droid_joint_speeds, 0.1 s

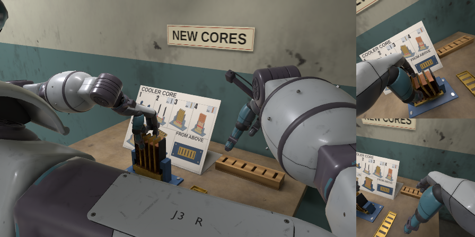R joints 93 82 -57 120 84 -55 47, 658 -333 261, 0 43 -90, 100 0 0, 117, tips 21 -13 152, 29 128 154, 6 122 155. L joints 101 39 -76 128 41 -90 85, 643 9 159, 5 -12 -99, -100 -1 -5, 32, tips 21 -22 153, 22 -94 155, 9 -54 92. Torso joints 415. Base. Camera -35 -603 612, 76 53 -38, 57 -82 -1

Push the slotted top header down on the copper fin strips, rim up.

[0.00, 0.00, 0.00, 0.00, 0.00, 0.00, 0.00, 0.00, 0.000, 0.000, 0.000, 0.000, 0.000, 0.000, 0.000, 0.000, 0.000, 0.00, 0.00, 0.00, 0.00, 0.00, 0.00, 0.00, 0.73, 0.000, 0.000, 0.000, 0.000, 0.000, 0.000, 0.000, 0.000, 0.000, 0.000, 0.000, 0.000, 0.00]
